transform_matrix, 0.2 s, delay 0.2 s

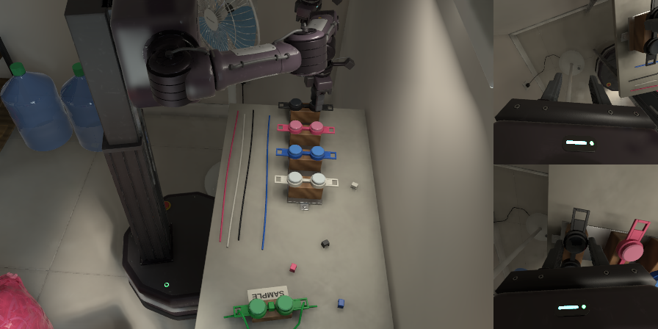R 497 76 85, 1 0 -100, 5 -100 0, 44. L 502 292 196, 0 0 -100, -55 -83 0, 47. Base. Camera 133 -992 1057, 8 65 -76, 99 -13 -1
right matrix: 0.999 0.047 0.008 0.497 0.047 -0.999 -0.002 0.076 0.007 0.003 -1.000 0.085; gripper: 0.044
left matrix: 0.832 -0.555 0.000 0.502 -0.555 -0.832 -0.004 0.292 0.002 0.004 -1.000 0.196; gripper: 0.047
base: 0.000 0.000 0.000

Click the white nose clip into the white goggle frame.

right matrix: 0.999 0.047 0.007 0.498 0.047 -0.999 -0.004 0.073 0.007 0.004 -1.000 0.099; gripper: 0.047
left matrix: 0.832 -0.554 -0.001 0.502 -0.554 -0.832 -0.005 0.292 0.002 0.004 -1.000 0.195
